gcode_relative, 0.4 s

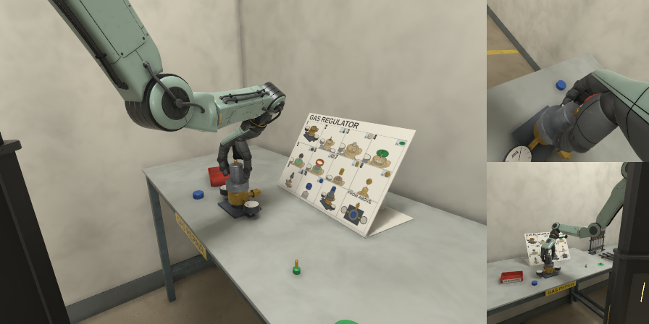R 318 463 926, 0 -1 -100, -78 63 -1, 57, tips 19 18 149, 31 94 150, 8 94 149, -14 48 78. Base. Camera 365 -385 1235, -3 95 -31, 100 1 -6

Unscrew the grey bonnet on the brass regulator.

G91 G1 X1.1 Y-0.3 Z0.4 A0.2 B0.3 C-34.8 S56.9
M100 (ring) 0.0 0.0 1.1
